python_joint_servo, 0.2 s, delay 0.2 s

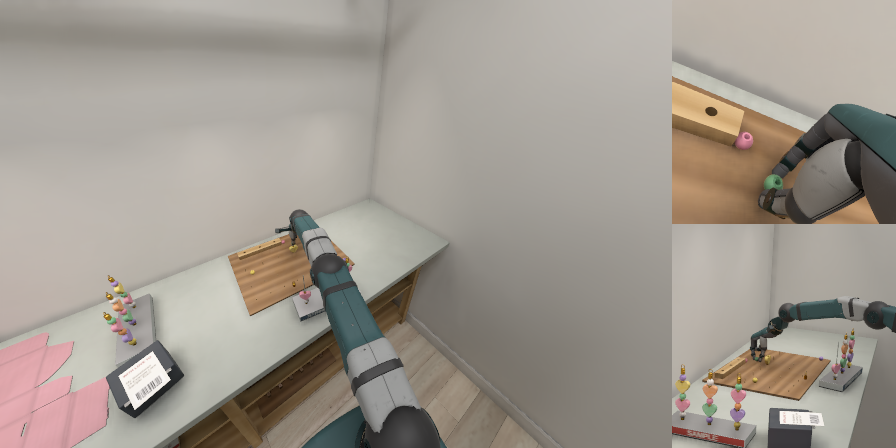R joints 4 76 28 38 12, 869 -40 24, 3 12 -99, 97 -24 0, 6, tips 15 31 125, 16 60 126, 6 44 70. Torso joints 568. Base. Camera 19 135 717, 74 -35 -57, -43 -90 0
arm.servo_j([0.077, 1.323, 0.493, 0.671, 0.203])
arm.gripper.move(0.006)
arm.move_thumb(0.015, 0.031, 0.125)
arm.move_index(0.016, 0.060, 0.126)
arm.move_middle(0.006, 0.044, 0.070)
torso.move(0.568)
base.move(0.000, 0.000, 0.000)

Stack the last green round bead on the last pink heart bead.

arm.servo_j([0.076, 1.277, 0.520, 0.689, 0.204])
arm.gripper.move(0.000)
arm.move_thumb(0.016, 0.037, 0.123)
arm.move_index(0.017, 0.056, 0.124)
arm.move_middle(0.006, 0.044, 0.066)
